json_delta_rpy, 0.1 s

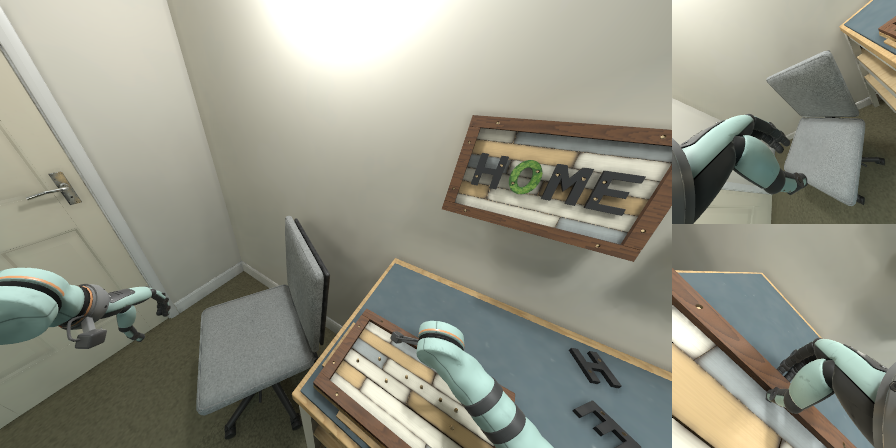R 456 -234 37, 4 1 -100, 81 -59 3, 19, tips 12 23 104, 17 55 105, 2 55 104. L 410 371 208, 0 0 -100, -98 18 0, 41, tips 13 -12 105, 18 -66 105, 3 -66 106. Base. Head 0 27. Camera 131 3 622, 84 0 -54, 0 -100 0

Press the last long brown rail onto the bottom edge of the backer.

{"right": {"position": {"x": 0.5, "y": 0.7, "z": 3.3}, "grip": 0.05}, "left": {"position": {"x": 0.6, "y": -0.2, "z": -0.2}, "grip": 0.52}}
